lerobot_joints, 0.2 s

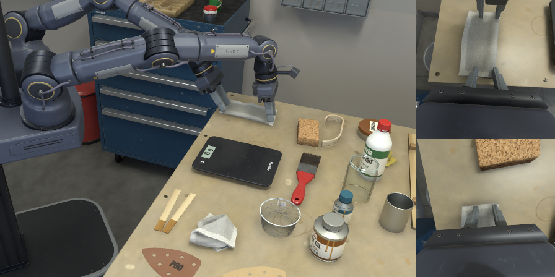R joints 18 66 22 30 -48 73 -143, 703 -406 925, 17 -15 -97, -66 -76 0, 32. L joints -40 78 2 47 -21 34 5, 594 -294 926, 40 -42 -82, -72 -69 1, 32. Torso joints 531. Camera -46 -1422 1657, 38 74 -56, 90 -44 4
{"right_j1.pos": 18.3, "right_j2.pos": 66.1, "right_j3.pos": 22.3, "right_j4.pos": 29.5, "right_j5.pos": -48.4, "right_j6.pos": 73.2, "right_j7.pos": -143.2, "right_grip.pos": 29, "left_j1.pos": -40.4, "left_j2.pos": 78.3, "left_j3.pos": 1.7, "left_j4.pos": 46.6, "left_j5.pos": -20.9, "left_j6.pos": 34.1, "left_j7.pos": 5.3, "left_grip.pos": 30, "t1.pos": 530.6}

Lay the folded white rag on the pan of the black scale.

{"right_j1.pos": 18.6, "right_j2.pos": 66.5, "right_j3.pos": 22.2, "right_j4.pos": 29.9, "right_j5.pos": -48.4, "right_j6.pos": 72.4, "right_j7.pos": -143.1, "right_grip.pos": 29, "left_j1.pos": -40.3, "left_j2.pos": 78.9, "left_j3.pos": 1.5, "left_j4.pos": 46.8, "left_j5.pos": -21.0, "left_j6.pos": 33.3, "left_j7.pos": 5.5, "left_grip.pos": 30, "t1.pos": 530.6}
